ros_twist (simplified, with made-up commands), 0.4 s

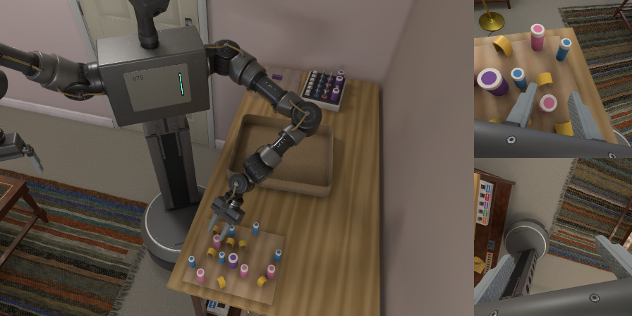R 433 -426 471, 0 0 -100, 0 -100 0, 110. L 558 83 101, 36 -56 -74, -84 -54 0, 43. Base. Camera 1154 -26 1194, -63 19 -75, 29 96 1

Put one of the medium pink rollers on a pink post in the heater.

right_twist: {linear: {x: 0.000, y: 0.000, z: 0.000}, angular: {x: 0.00, y: 0.00, z: 0.00}}
right_gripper: {position: 0.110}
left_twist: {linear: {x: 0.000, y: -0.002, z: -0.003}, angular: {x: 0.01, y: -0.01, z: -0.01}}
left_gripper: {position: 0.043}
cmd_vel: {linear: {x: 0.000, y: 0.000}, angular: {z: 0.000}}
